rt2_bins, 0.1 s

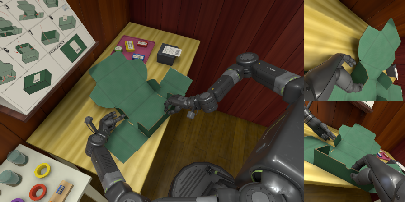R 452 -1 66, 20 23 -95, 97 6 22, 0, tips 16 44 123, 24 56 126, 7 56 125, -10 43 56, -22 42 51. L 621 189 59, -1 -98 -19, -79 -10 60, 64, tips 16 -7 124, 23 -86 126, 6 -87 125, -10 -41 66, -21 -39 59. Base. Camera 195 441 852, 38 -45 -81, -73 -68 4

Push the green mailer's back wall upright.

0 128 128 128 128 128 128 255 128 128 128 128 128 128 128 128 128 128 128 128 128 128 128 128 128 128 128 128 128 84 128 128 128 128 128 128 128 128 128 128 128 128 128 128 128 128 128 128
